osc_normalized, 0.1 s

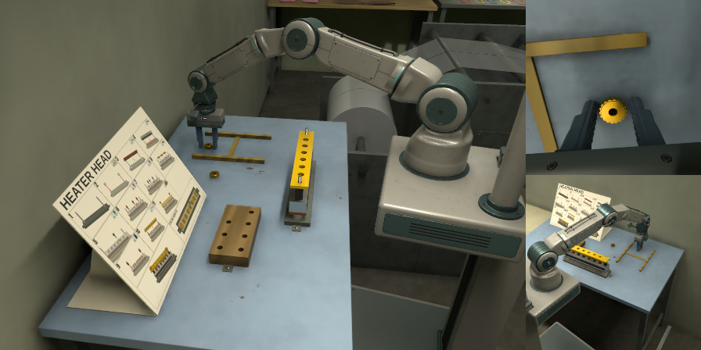R 735 -122 15, 0 -1 -100, 98 17 0, 36. Base. Camera 162 1023 702, 27 -80 -54, -95 -32 -1

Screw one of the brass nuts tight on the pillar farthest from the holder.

[-0.002, -0.001, -0.001, 0.000, 0.000, 0.000, 0.61, 0.000, 0.000, 0.000]
